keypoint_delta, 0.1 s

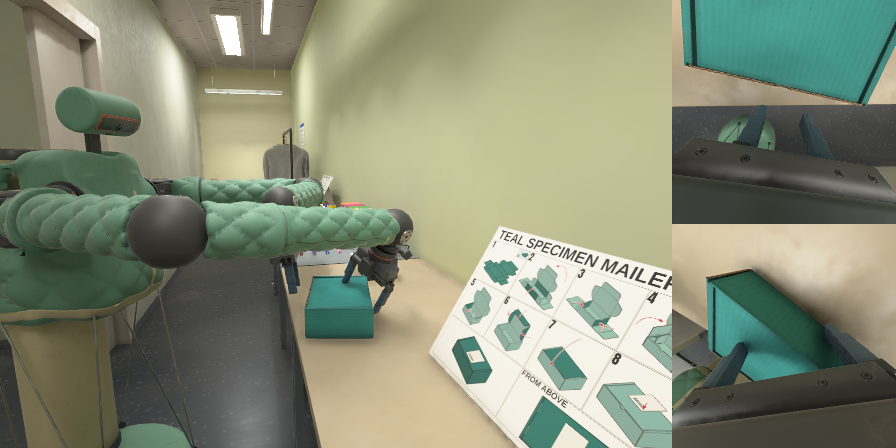R 61 345 919, -36 89 27, 61 45 -65, 109. L -109 314 899, 14 99 -1, -2 0 -100, 46. Base. Camera 404, 0 17 99, 100 1 0

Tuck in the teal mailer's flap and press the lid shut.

R498495501507507495501497497 L502497508502501504505498504 B500500500
